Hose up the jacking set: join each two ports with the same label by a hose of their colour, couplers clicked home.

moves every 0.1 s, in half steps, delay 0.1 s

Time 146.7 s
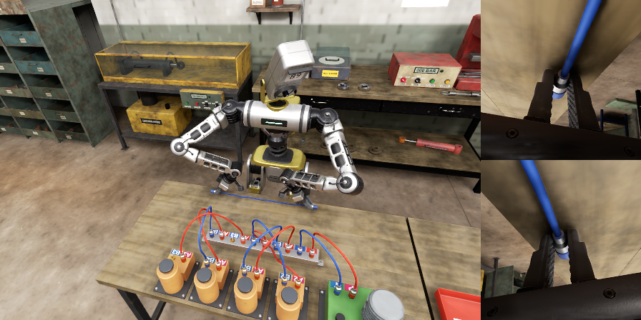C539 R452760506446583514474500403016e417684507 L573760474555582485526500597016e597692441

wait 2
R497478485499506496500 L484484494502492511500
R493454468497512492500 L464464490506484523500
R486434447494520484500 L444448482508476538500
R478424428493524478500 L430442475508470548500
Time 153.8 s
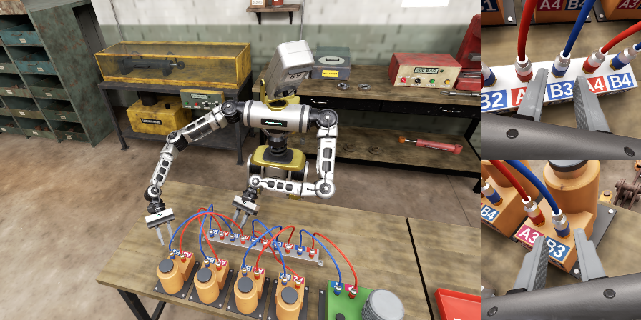C539 R411732413533560427409500458029e410678520 L484737433460572443418500558029e576708452

R454488603527498511500 L538462554545500467540e472480487
R454492603528498513500 L527472540537500473540e470482491
R454494603529500512500 L517482525525500481540
R454496603531500513500 L508492512515500490540
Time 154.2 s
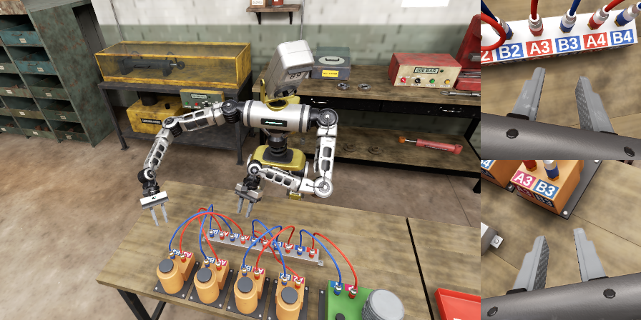C539 R401729435527577442409500458029e406668534 L490731442475590465418500558066e571704450

R454494603532500515500 L501498502505500497540
R454490603533498514500 L500500500500500500535
R454484601534498515540
R455478595534500515540
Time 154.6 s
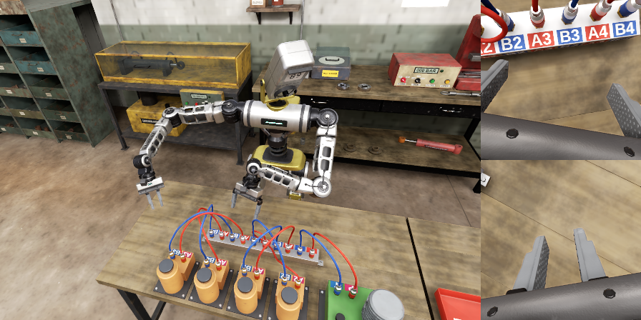C539 R390727458517591462409500458047e405662545 L490731442476591467418500558110e571704450

R459474586533500514540
R470474563527500511540
R482480541517500508523
R492490517509500503500
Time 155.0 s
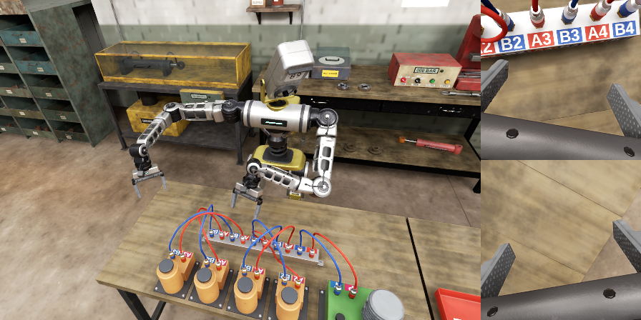C539 R384722472509598480409500458110e405659550 L490731442476591467418500558110e571704450

R498498504
hold
R500500500
hold
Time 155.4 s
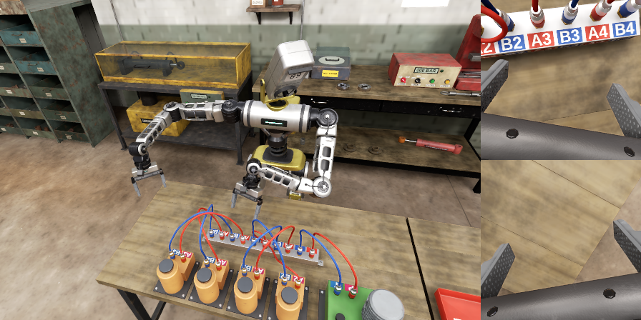C539 R383721473509598482409500458110e405659549 L490731442476591467418500558110e571704450

hold
hold
hold
hold
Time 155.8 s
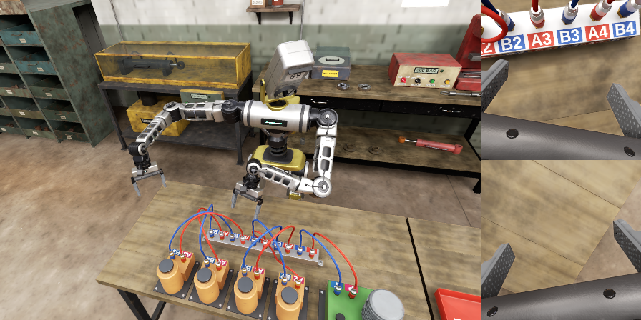C539 R383721473509598482409500458110e405659549 L490731442476591467418500558110e571704450

hold
hold
hold
hold
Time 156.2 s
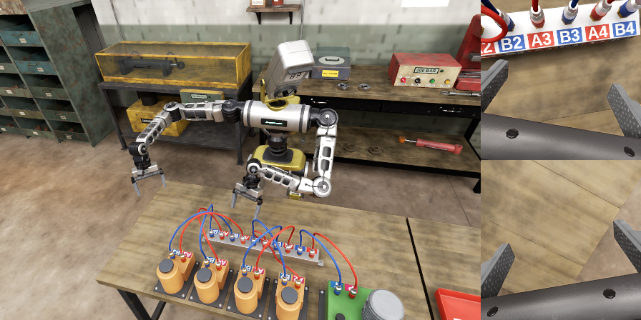C539 R383721473509598482409500458110e405659549 L490731442476591467418500558110e571704450

done
